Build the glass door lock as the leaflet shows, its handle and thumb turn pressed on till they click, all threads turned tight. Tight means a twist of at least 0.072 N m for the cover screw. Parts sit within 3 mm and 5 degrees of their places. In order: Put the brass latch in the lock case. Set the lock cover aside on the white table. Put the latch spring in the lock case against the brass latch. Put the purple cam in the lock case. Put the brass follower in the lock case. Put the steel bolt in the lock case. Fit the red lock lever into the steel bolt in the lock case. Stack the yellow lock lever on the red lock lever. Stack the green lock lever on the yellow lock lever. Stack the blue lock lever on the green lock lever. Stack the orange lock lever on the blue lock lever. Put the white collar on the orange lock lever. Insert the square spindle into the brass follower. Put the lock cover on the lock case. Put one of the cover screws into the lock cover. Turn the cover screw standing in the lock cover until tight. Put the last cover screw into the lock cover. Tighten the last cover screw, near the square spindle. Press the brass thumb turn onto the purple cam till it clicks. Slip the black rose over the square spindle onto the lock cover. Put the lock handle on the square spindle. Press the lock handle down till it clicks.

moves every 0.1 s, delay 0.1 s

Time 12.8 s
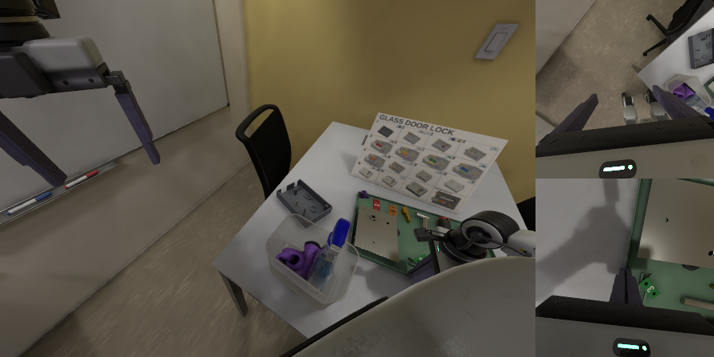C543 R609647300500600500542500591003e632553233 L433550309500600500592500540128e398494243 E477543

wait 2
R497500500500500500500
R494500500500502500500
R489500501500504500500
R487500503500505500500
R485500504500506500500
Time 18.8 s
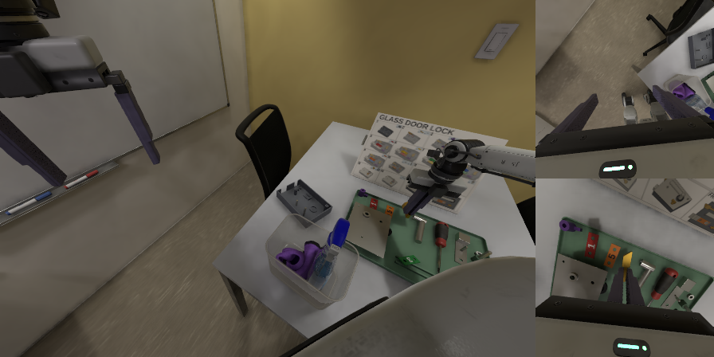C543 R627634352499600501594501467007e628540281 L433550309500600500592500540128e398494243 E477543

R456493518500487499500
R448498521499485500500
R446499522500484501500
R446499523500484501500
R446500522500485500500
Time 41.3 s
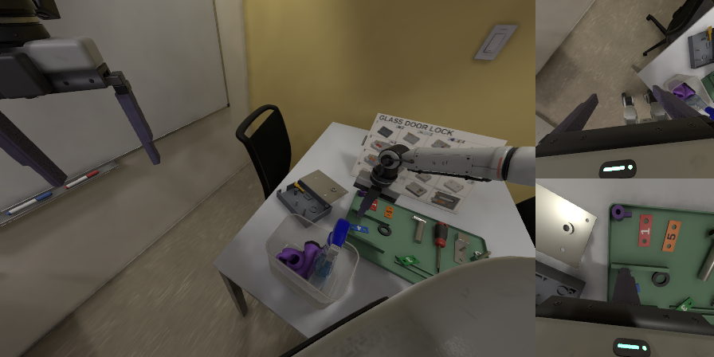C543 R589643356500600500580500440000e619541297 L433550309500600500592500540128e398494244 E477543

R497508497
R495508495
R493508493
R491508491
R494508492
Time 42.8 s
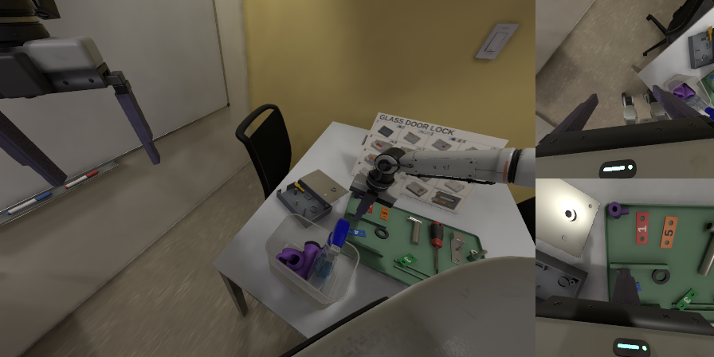C543 R584642350500600500580500440000e620540295 L433550309500600500592500540128e397494243 E477543

R492488489
R492493489
R495497494
R498499498
hold
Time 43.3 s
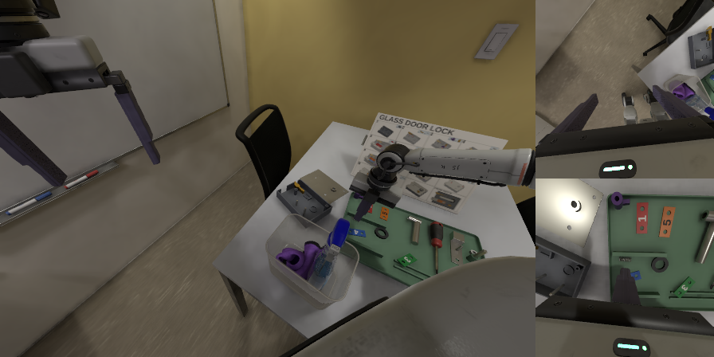C543 R580637346500600500580500440000e623539291 L433550309500600500592500540128e398494243 E477543

hold
R500496500500498500500
R500493501500493500516
R501492502500483500500
R502494503500472500500
R503498505500462500500
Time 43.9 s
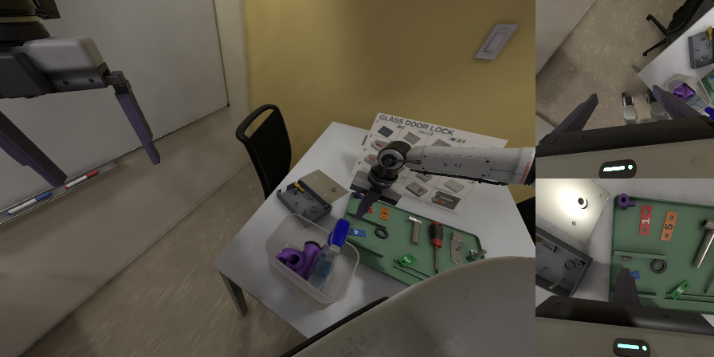C543 R580635346500600500587500451000e623539291 L433550309500600500592500540128e398494243 E477543

R503501506500456500500
R503503506500453499500
R503503505500452499500
R503502506500453500500
R503503505500454500500
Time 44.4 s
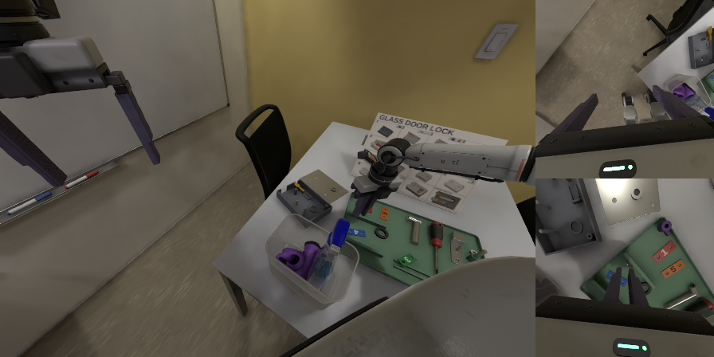C543 R582635349501600500596499529016e622539292 L433550309500600500592500540128e398494243 E477543

R503506504500459500500e497498505
R502509504500467500500e497498506
R501510503500480500500e498500505
R501509501500491500500e498501503
R500504500500497500500
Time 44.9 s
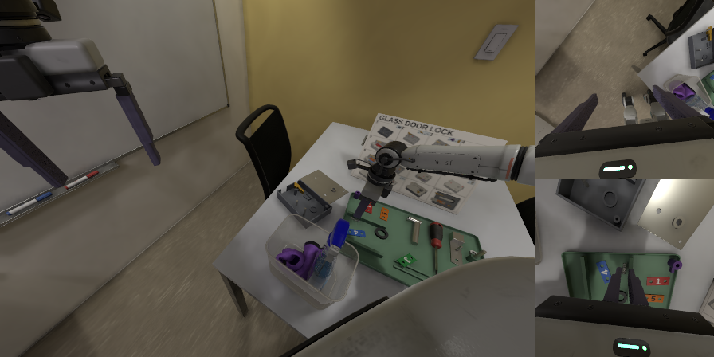C543 R583639351501600500558500581016e620539295 L433550309500600500592500540128e397494243 E477543

R500501500500499500500
R500501500
hold
hold
R500503499
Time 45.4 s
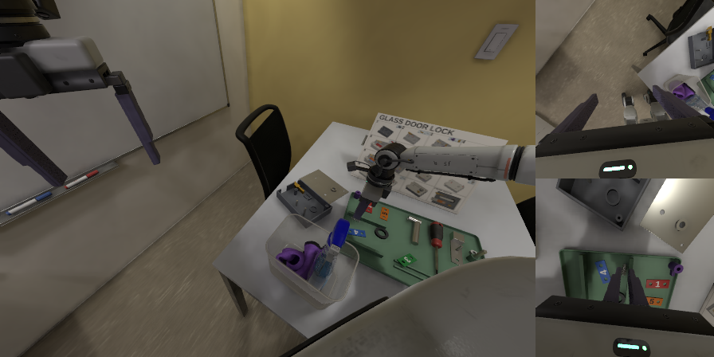C543 R583640351501600500556500583016e620539295 L433550309500600500592500540128e398494243 E477543

R500508499
R501513499
R501515499
R500512499
R500513499500500501493
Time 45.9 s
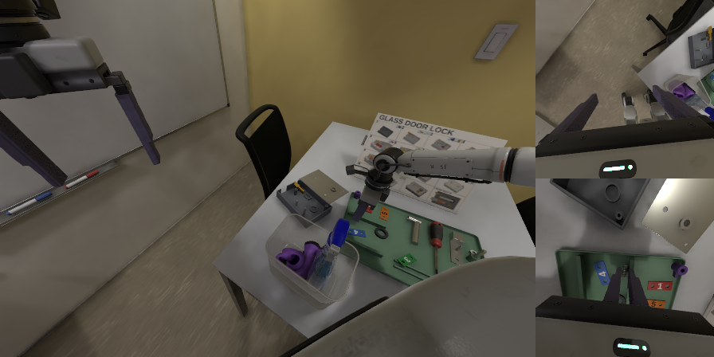C543 R584643351501600500556499583016e620540297 L433550309500600500592500540128e398494244 E477543

hold
hold
hold
hold
hold
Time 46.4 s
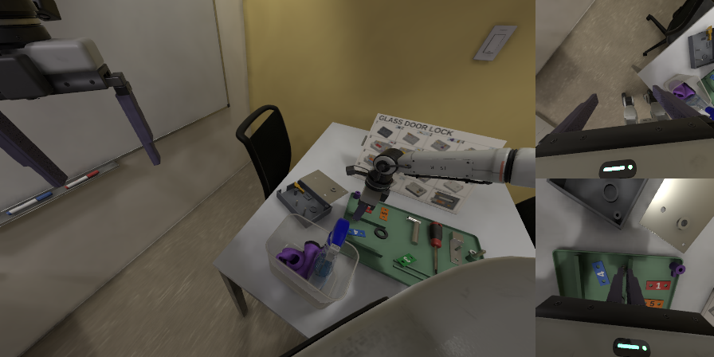C543 R584643352501600502556498583008e620540297 L433550309500600500592500540128e398495244 E477543

hold
R498508496
R498501496
R497488497
R496475500499501501500
R490472506500503501500
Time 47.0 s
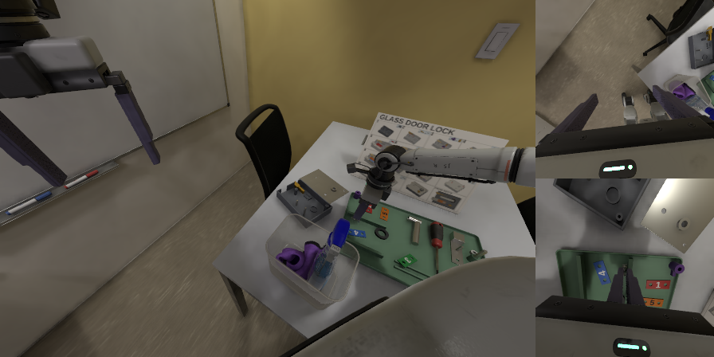C543 R583640351500600501556499583008e620540295 L433550309500600500592500540128e398494243 E477543

R480478514500505500500
R467488524499509500500
R456495531499511500500e466493539 Le500500499
R451499534500513500500
R450499536501513499500
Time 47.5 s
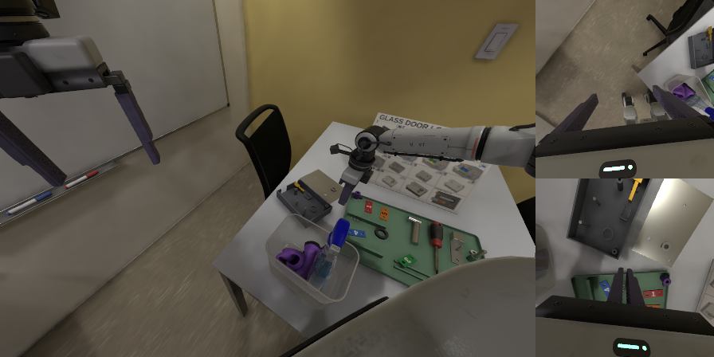C543 R567632362500600500567500574008e612537305 L433550309500600500592500540128e398494243 E477543

R451502534500513500500
R453503533500512500500
R462507527501510500500
R472511519501507500500
R486513510
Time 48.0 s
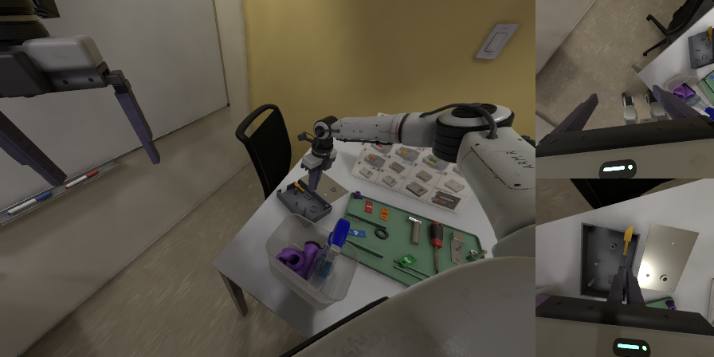C543 R543634379501600499582500557008e586539322 L433550309500600500592500540128e398494243 E477543

R496511504501501500500
R500507501
hold
hold
hold
hold
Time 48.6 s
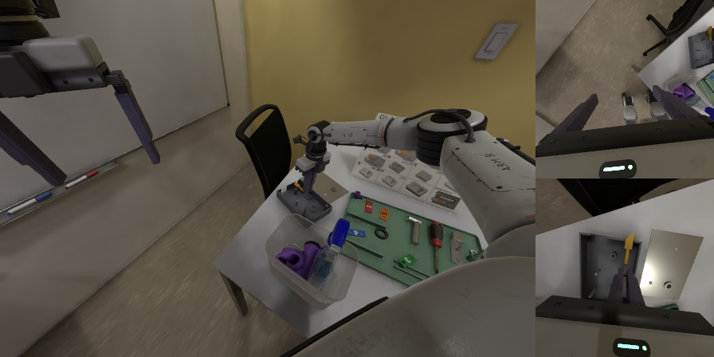C543 R540638380501600500583499556008e581542324 L433550309500600500592500540128e398494243 E477543

R501501500500500501500
R501502500
R501504500
R500505500
R500506500
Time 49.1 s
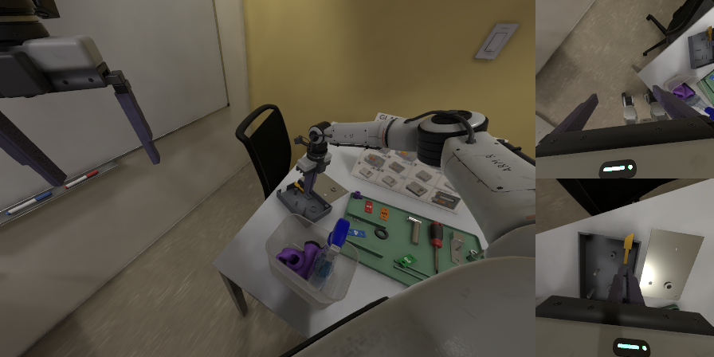C543 R541639380500600500583500556008e581543323 L433550309500600500592500540128e398494243 E477543

R500506500
R500506500
R500505500
R500505500
R500505500
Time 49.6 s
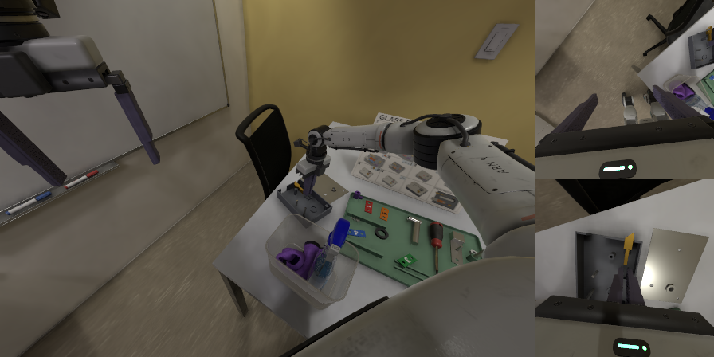C543 R541642380500600500583500556008e580544323 L433550309500600500592500540128e398494243 E477543

R500505500
R500505500
R500505500
R500504500
hold
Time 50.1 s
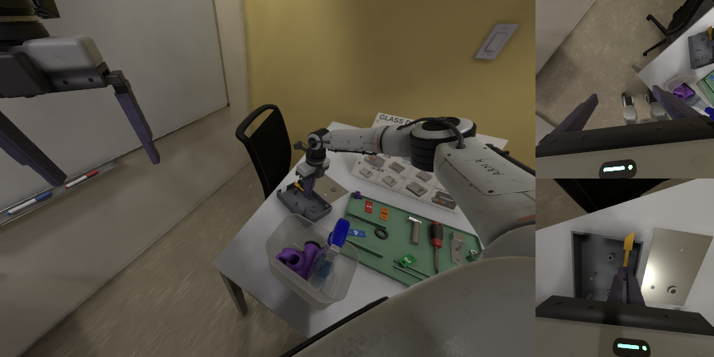C543 R541644380500600500583500556008e579546324 L433550309500600500592500540128e398494243 E477543

R500501500
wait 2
R500494500
R500488500
R501480499501501500500
R505475496500504500536e512481497
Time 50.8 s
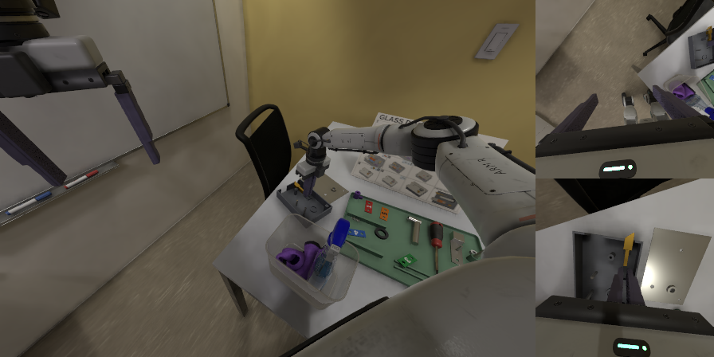C543 R541642380500600500583500556008e580545323 L433550309500600500592500540128e398494243 E477543

R515477488500511500500e523481492
R526484480500519500500
R538492472499527500500
R545497466499533500500
R548500463499535500500
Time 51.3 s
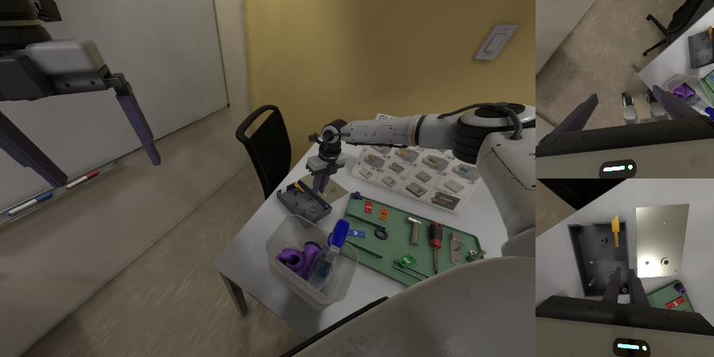C543 R552633372500600501595500531029e595538317 L433550309500600500592500540128e397494243 E477543

R548500463500535500500
R546502464499534500500
R541504467499531500500
R531510476499524500500
R520515484499515500500
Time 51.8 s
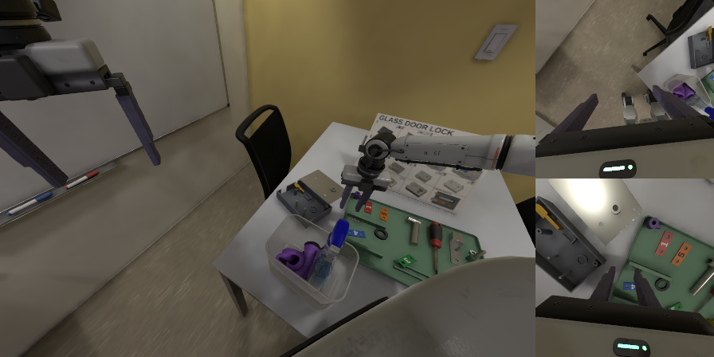C543 R577634353500600501595500469044e619538297 L433550309500600500592500540128e397494243 E477543

R510515492499507499500
R503511498
R500506501
R500502500500500500500
hold
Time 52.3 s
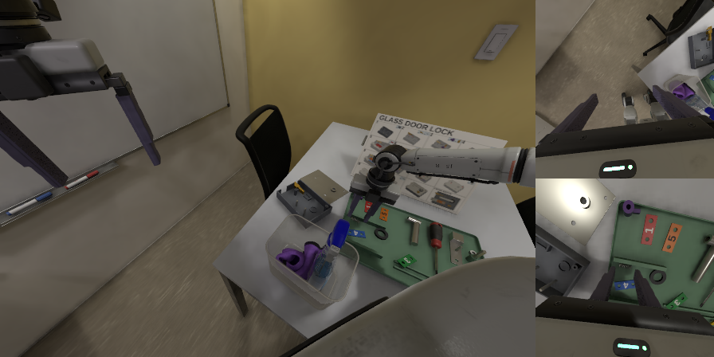C543 R582640349501600500590499455044e621539294 L433550309500600500592500540128e398494243 E477543

R500500500
hold
R500503501500502500500
R501505501500504500500
R501509501500505500500
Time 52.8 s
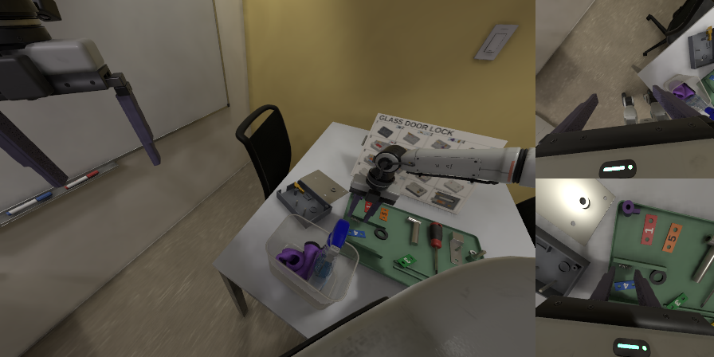C543 R582640349501600500589500454044e621539294 L433550309500600500592500540128e398494243 E477543

R501512501500505501500
R500512500
R500511500500501500500
R500508500
R500505501500500500485
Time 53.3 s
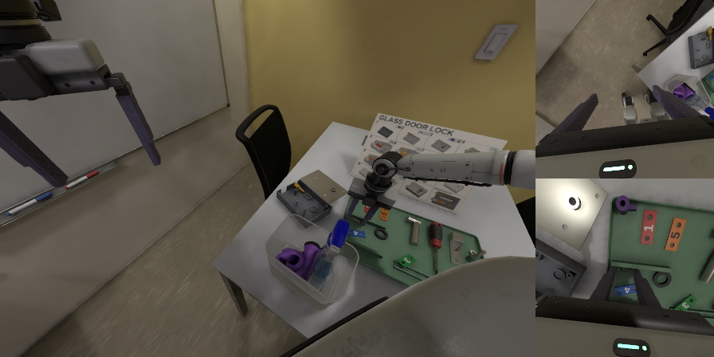C543 R583646349500600500586500449044e619540296 L433550309500600500592500540128e397494243 E477543

hold
hold
hold
hold
R500499499500500500493
R499498498500500500504
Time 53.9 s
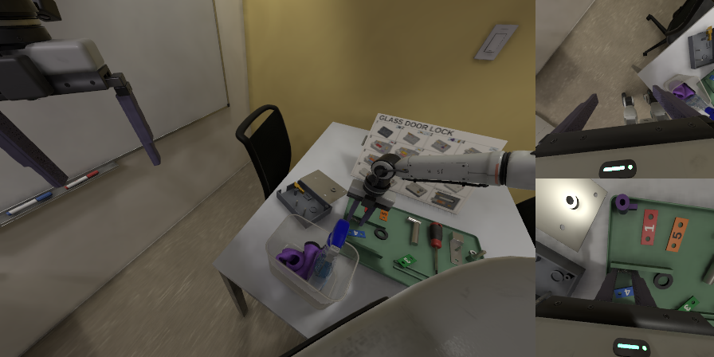C543 R583647349500600500586500449033e619541297 L433550309500600500592500540128e398494243 E477543

R497498496
R496499494
R495500494
R496500494
R498501496
